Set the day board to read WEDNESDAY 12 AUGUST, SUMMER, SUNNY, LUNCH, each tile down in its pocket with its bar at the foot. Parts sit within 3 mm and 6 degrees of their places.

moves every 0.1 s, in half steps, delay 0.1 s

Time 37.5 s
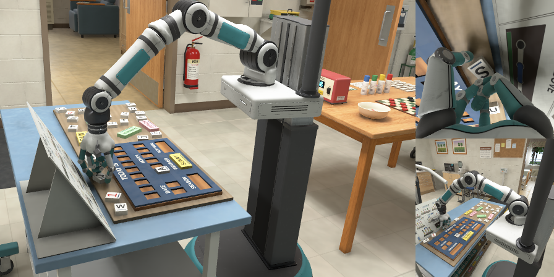C522 R421661569500600500426499567050t500453647i480507593m515521646r484521646l513504622e487537617

hold
hold
Rt500510500m498497500r503497500
hold
Rt500508500m498497500r503497500
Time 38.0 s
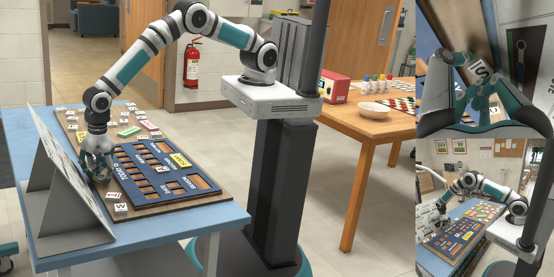C522 R421661569500600500426499567045t500458647i480507593m514520646r485520646l513504622e487538617

Rm498497500r502496500
Rt500502499m498497500r502496500
Rt500504498m498496500
Rt500506497r502496500
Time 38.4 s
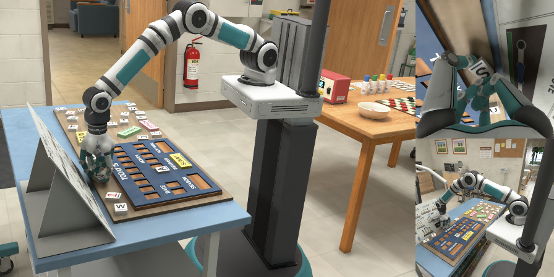C522 R421661569500600500426499567038t500462647i480507593m512517647r488517647l513504622e487538617

Rt500508497m498496500
Rt500509497r502495499
Rt500510498m498495499r503493498
Rt500510498m497492497r503491496
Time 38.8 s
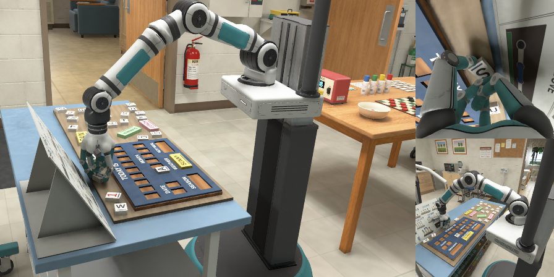C522 R421661569500600500426499567037t500464646i480507593m512518648r488518648l513504622e487537617

hold
R500496504
R500488504
R502476504498498500500
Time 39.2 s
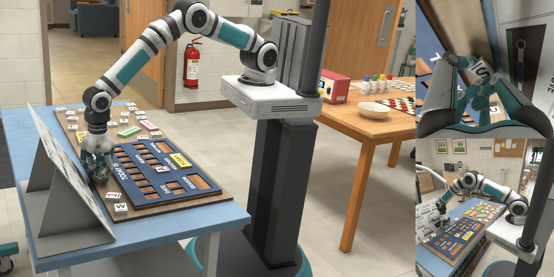C522 R421661569500600501426499567036t500463647i480507593m512517648r488517648l513504622e487537617

R509456510500486500500
R517440521502470502500
R528448533502450504500
R536468542504436504500
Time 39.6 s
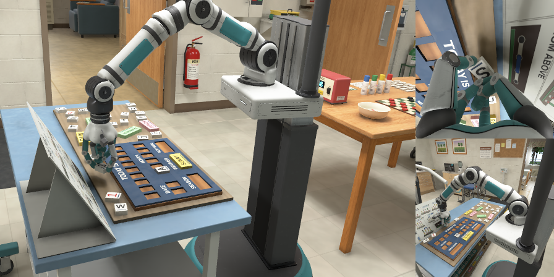C522 R424651572498600501413498550036t500463647i480507593m512517648r488517648l513504622e492527620

R541486548506428504500
R541494548506424506500
R541498548506426504500
R539498546506432504500
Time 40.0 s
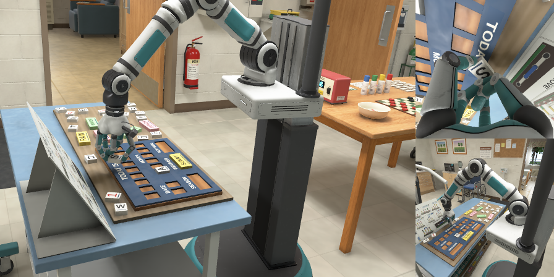C522 R431649581494600503400494504036t500463647i480507593m512517648r488517648l513504622e496519623

R532498538506440504500
R528500533506450502500
R521506525506464500500
R513512517504476502500
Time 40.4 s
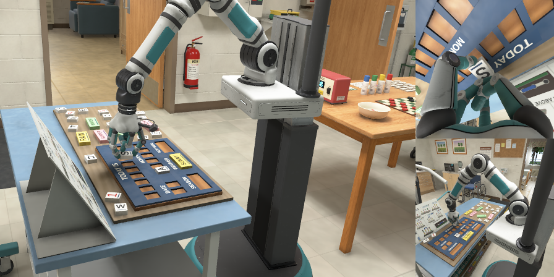C522 R438650588491599504407493463036t500463647i480507593m512517648r488517648l513504622e500513626

R507512510502486500500
R504508506502494500500
R502502504
hold
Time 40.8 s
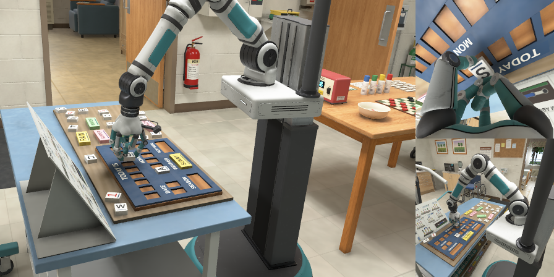C522 R439652590490599505411493455036t500463647i480507593m512517648r488517648l513504622e500513626

hold
R500498502
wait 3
R500510504496498502500
R500520504494498504500
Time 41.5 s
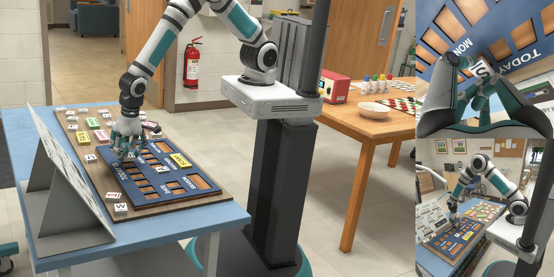C522 R439653590490599505411493455036t500463647i480507593m512517648r488517648l513504622e499513626

R500520504
R502512502
R504506502
R506502502498500498500
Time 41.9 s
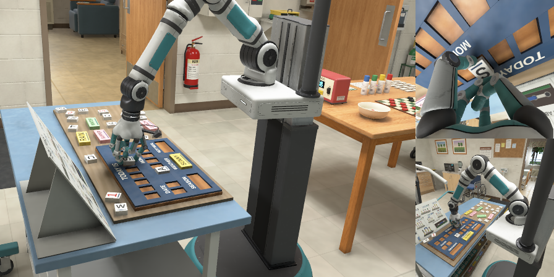C522 R438656590488599502412490454036t500463647i480507593m512517648r488517648l513504622e498515626

R504502502496500492500
R500502504495500486500
R496502502495500484500
R496504502497500486500t500500499m499498498r501497498
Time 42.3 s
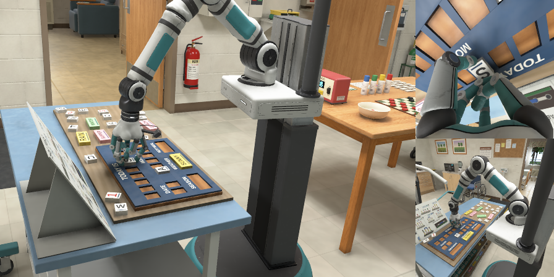C522 R439657590493600500411494455036t500463647i480507593m512517648r488517648l513504622e497516626

R498502502500500492500m500498498
Rt500502498m500498498r501497498
Rt500506497m499496497r502496497
Rt500509497m498495497r502495497
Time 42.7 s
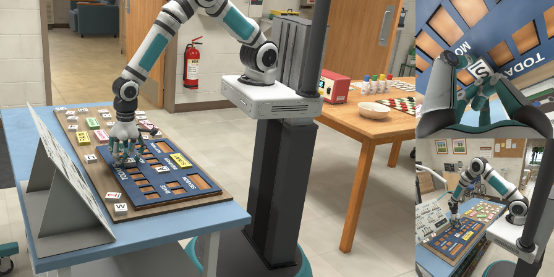C522 R439658590500600499411500455037t500461647i480507593m512516647r489516647l513504622e495518627

Rt500511497m497494497r502494497
R500498502
Rt500490500m503503500r498503500
Rt500491500
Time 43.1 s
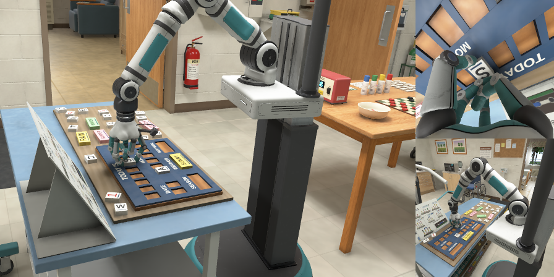C522 R439658590500600500411500455035t500462646i480507593m511516646r489516646l513504622e495518627

Rt500492499r498503500
Rt500494500m503504500r497503500
Rt500499500r498503500
Rm501502500
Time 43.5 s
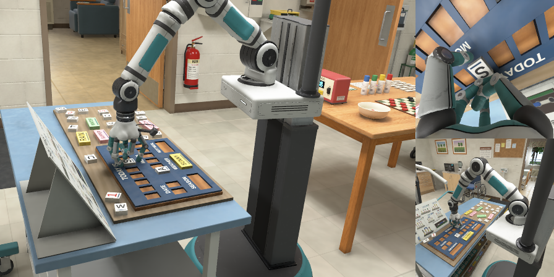C522 R439658590500600500411500455047t500452646i480507593m514519646r487519646l513504622e495518627

hold
Rt500501501m500501501r499501501
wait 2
Rr499501500
Rr498502500
Rt500502499
R500496502t500503498r499500500
R500488504t500502499r501499500
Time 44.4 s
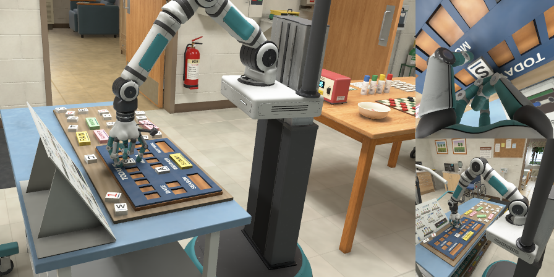C522 R439658590500600500411500455051t500453647i480507593m516521647r484522647l513504622e495518627

R496476508500502500500t500499501
R483466527500516500500t500498501
R465466548500532500500t500498501
R442478575500550500500
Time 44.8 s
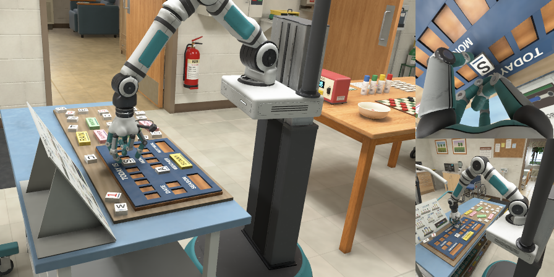C522 R437654592500600500409500459050t500454646i480507593m516521647r484521647l513504622e495515629

R425490596500562500500
R418498607500568498500
R416498609500570500500
R418498609502572500500
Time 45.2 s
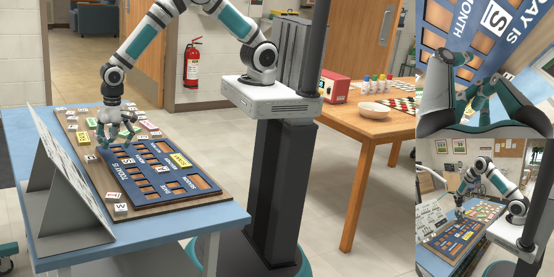C522 R420651614501600499400501507051t500453647i480507593m516521647r485521647l513504622e487518641

R418498607502572500500
R418500607500570502500
R416500609500570502500
R416498609500570502500
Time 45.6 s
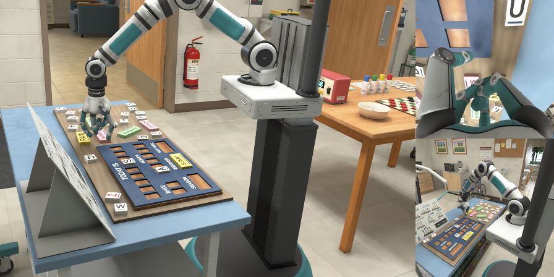C522 R402651636500600499417501556051t500453647i480507593m516521647r485521647l513504622e479526653

R418498607502570500500
R421498602502570500500
R423498598502566502500
R433500588500558502500
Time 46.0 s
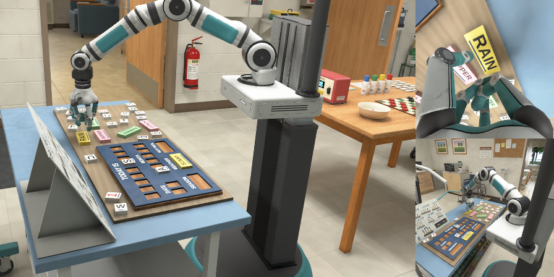C522 R386651656501600500451501587051t500453647i480507593m516521647r485521647l513504622e473535661

R444506573500548502500
R459514552500536502500
R472522536502524502500
R485518521502514502500
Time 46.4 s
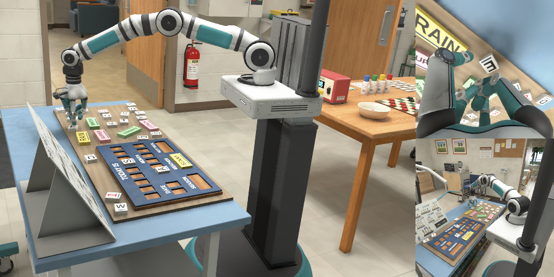C522 R373654673500600499487501599051t500453647i480507593m516521647r485521647l513504622e467553669

R494510508500506500500
R500500502
hold
hold
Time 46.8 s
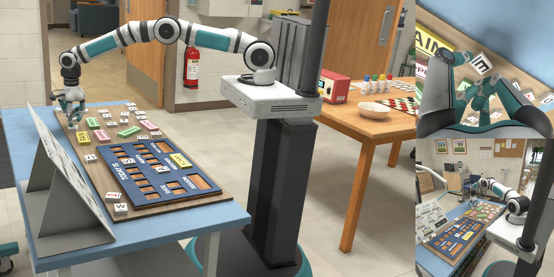C522 R371656675501600500492500600051t500453647i480507593m516521647r485521647l513504622e466556669

hold
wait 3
R504498498
hold
R502498498
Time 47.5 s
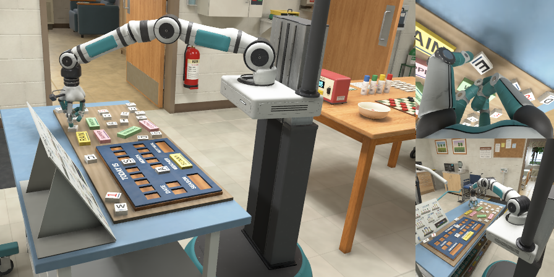C522 R371656675500600500492500600051t500453647i480507593m516521647r485521647l513504622e466556669

hold
hold
R502510500
R502520500
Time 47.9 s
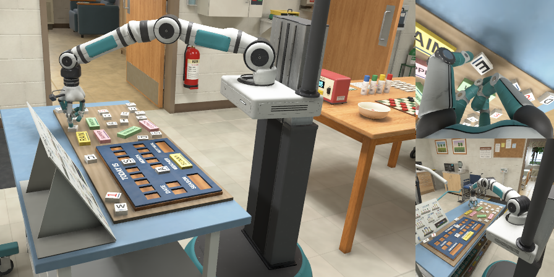C522 R371657674500600500492500600051t500453647i480507593m516521647r485521647l513504622e466557669

R502524500
R502518500500500502500
R502512500
hold
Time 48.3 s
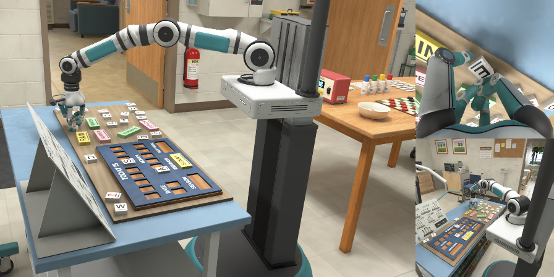C522 R371661674500600500492500600051t500453647i480507593m516521647r485521647l513504622e466559669

hold
hold
Rt500510500m497497500r502497500
hold
Rm498497500r502497500
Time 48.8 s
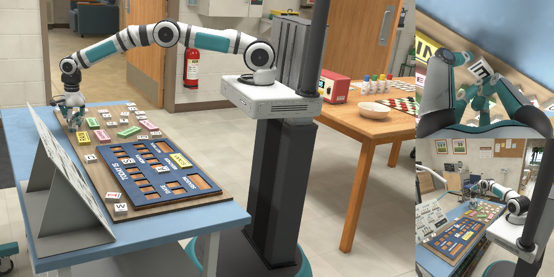C522 R371661674500600500492500600045t500458647i480507593m514520647r485520647l513504622e465560669

Rm498496500r502497500
Rt500502500m497496500r502497500
Rt500504499r502497500
Rt500506498m497495499r503497500
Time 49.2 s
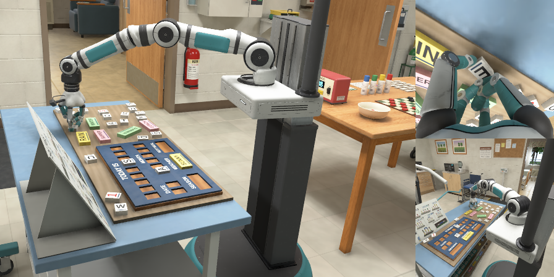C522 R371661674500600500492500600038t500462647i480507593m512518648r487518647l513504622e465560669

Rt500508497m497494498r502497500
Rm497492496r502496499
Rt500508496m497491496r503494498
Rt500509496r503492497
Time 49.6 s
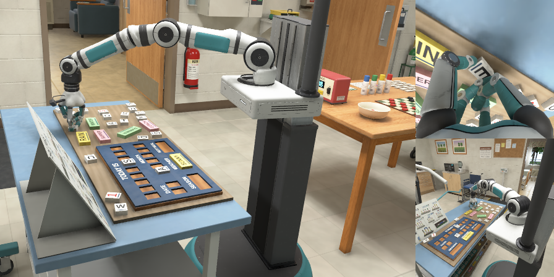C522 R371661674500600500492500600036t500463646i480507593m511517648r488517648l513504622e465560669

hold
R502496500
R504486500
R508474494500498500500
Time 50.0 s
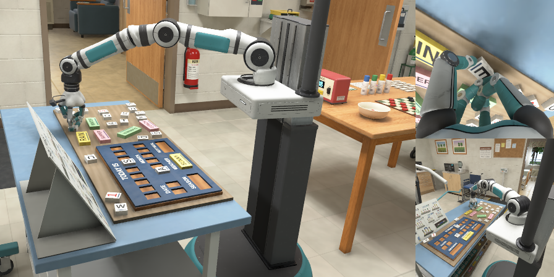C522 R371660674500600500492500600035t500463646i480507593m512516648r489517648l513504622e466559669

R521452475500488500500
R535440450500478502500
R558448421502466502500
R575472400502456502500
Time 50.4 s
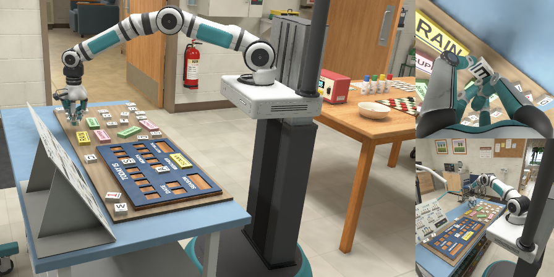C522 R376651667499600500480500598035t500463646i480507593m512516648r489517648l513504622e468547667

R580488389502450502500
R580496389502450502500
R582498389502450500500
R582498387502450500500
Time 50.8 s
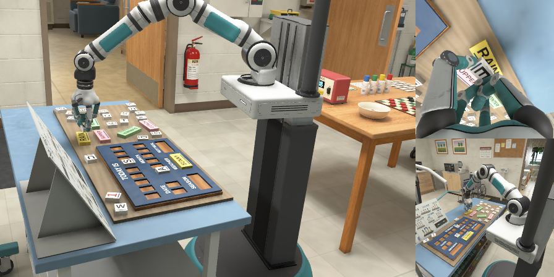C522 R393649643497600502447497585035t500463646i480507593m512516648r489517648l513504622e476529655

R582498387502450500500
R582498389502450502500
R580498389502450502500
R580498389502450500500
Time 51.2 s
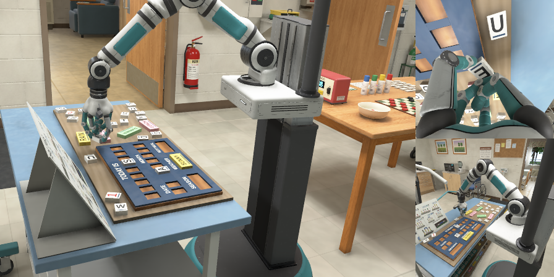C522 R412649616494600502417494555035t500463646i480507593m512516648r489517648l513504622e487518641

R580498389504450500500
R582498389504450500500
R582498389502450500500
R580498389502452500500
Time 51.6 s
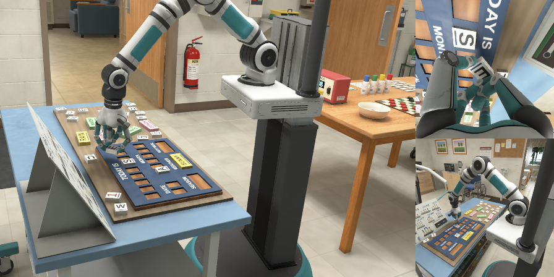C522 R427649595493600503404493525035t500463646i480507593m512516648r489517648l513504622e494516632

R578498390504450500500
R580498391504450500500
R578498394504452500500
R575498398504454500500
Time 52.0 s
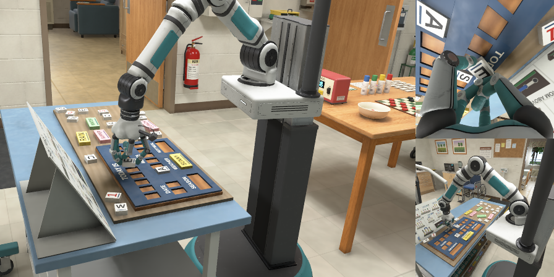C522 R446649568491600504402492484035t500463646i480507593m512516648r489517648l513504622e504516617

R567498408504458500500
R558500423502466500500
R543506444502474500500
R530512462502482500500
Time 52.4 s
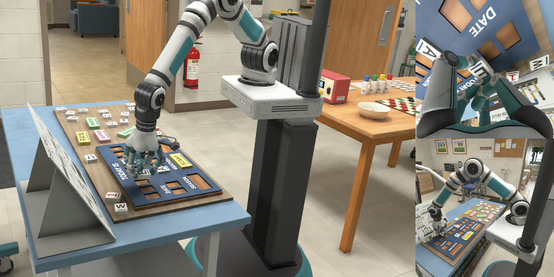C522 R457650552490599505408493461035t500463646i480507593m512516648r489517648l513504622e509518610

R517512481500490500500
R506506492498496500500
R502502500
R502500502
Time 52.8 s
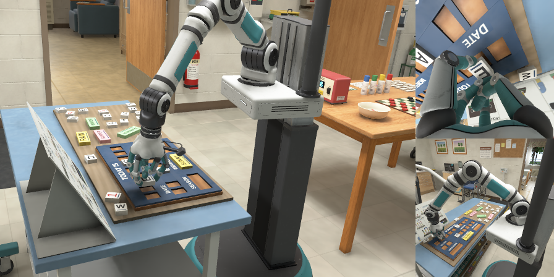C522 R460652548490599504411493455035t500463646i480507593m512516648r489517648l513504622e511521606

hold
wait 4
R500498506
hold
hold
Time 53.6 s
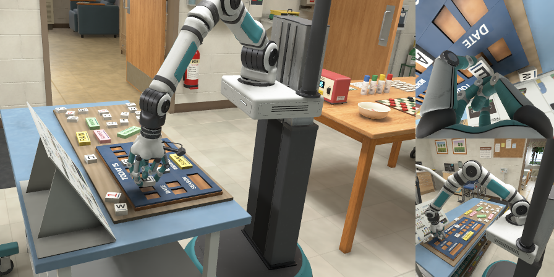C522 R460653548490599504411493455035t500463646i480507593m512516648r489517648l513504622e511521606

hold
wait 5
R500508502500498504500
R500518504498498508500
R502520504
